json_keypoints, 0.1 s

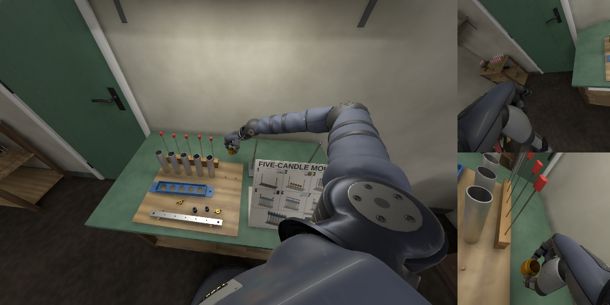R 573 -382 100, 1 0 -100, 95 31 1, 16, tips 15 24 124, 15 67 125, 6 44 66, -9 40 58, -21 40 53. L 390 470 463, 0 0 -100, -100 0 0, 72, tips 15 12 123, 16 -105 124, 6 -43 74, -10 -40 66, -22 -39 60. Base. Head -35 47. Camera 116 -45 690, 56 -39 -73, -57 -82 0
{"right": {"points": [572.6, -381.8, 219.7, 556.1, -387.6, 99.6, 590.7, -376.4, 99.8], "thumb": [14.8, 24.2, 124.2], "index": [14.7, 67.3, 125.0], "middle": [6.3, 43.7, 65.5], "ring": [-9.4, 40.5, 57.8], "little": [-21.1, 39.9, 52.5]}, "left": {"points": [390.5, 470.3, 582.7, 344.6, 470.2, 462.8, 436.3, 470.1, 462.7], "thumb": [15.1, 12.3, 123.0], "index": [15.6, -105.5, 123.8], "middle": [5.9, -43.3, 74.0], "ring": [-10.2, -40.1, 66.5], "little": [-21.7, -38.9, 60.0]}, "base": [0.0, 0.0, 0.000], "head": [-0.609, 0.820]}

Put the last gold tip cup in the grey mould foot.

{"right": {"points": [558.2, -429.4, 232.5, 548.6, -433.1, 112.5, 569.1, -426.1, 112.6], "thumb": [16.2, 41.3, 120.0], "index": [17.0, 51.1, 120.6], "middle": [6.3, 43.7, 63.9], "ring": [-9.9, 41.3, 56.6], "little": [-21.0, 40.4, 51.9]}, "left": {"points": [390.2, 469.8, 583.0, 344.4, 469.7, 463.0, 436.0, 469.7, 463.0], "thumb": [15.0, 12.0, 123.1], "index": [15.7, -105.7, 124.2], "middle": [5.9, -43.3, 73.9], "ring": [-10.2, -40.2, 66.2], "little": [-21.6, -39.0, 60.2]}}
